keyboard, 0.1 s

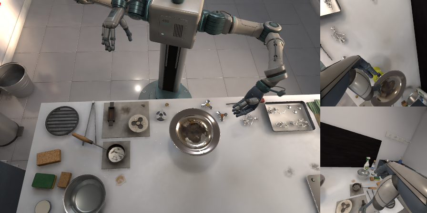R -137 669 644, 21 87 -45, -57 -27 -78, 93, tips 15 -10 122, 21 103 119, 4 105 123, -13 105 119, -28 101 98. L 384 849 425, -87 23 -43, -31 -94 12, 28, tips 15 -26 122, 21 -69 123, 4 -69 123, -12 -70 120, -28 -71 108. Camera 1879, 3 89 46, 100 -4 0

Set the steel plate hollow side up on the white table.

L> a1 f10 s7 i3 q2 j2
